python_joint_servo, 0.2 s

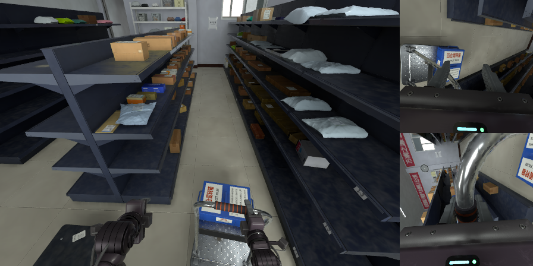R joints -24 10 -14 105 16 -2 -83, 514 -194 796, 98 0 -18, -18 3 -98, 32. L joints -21 17 -17 135 22 -66 -89, 453 191 873, 71 0 -70, 70 0 71, 60. Torso joints 695. Base. Head 0 34. Camera 140 1 1424, 82 0 -57, 0 -100 0
right.servo_j([-0.416, 0.175, -0.251, 1.840, 0.287, -0.028, -1.442])
right.gripper.move(0.032)
left.servo_j([-0.375, 0.292, -0.292, 2.353, 0.387, -1.144, -1.547])
left.gripper.move(0.060)
torso.move(0.695)
base.move(0.000, 0.000, 0.000)
head.move(-0.001, 0.602)

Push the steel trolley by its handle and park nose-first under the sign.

right.servo_j([-0.416, 0.175, -0.252, 1.842, 0.288, -0.030, -1.444])
right.gripper.move(0.000)
head.move(-0.001, 0.604)
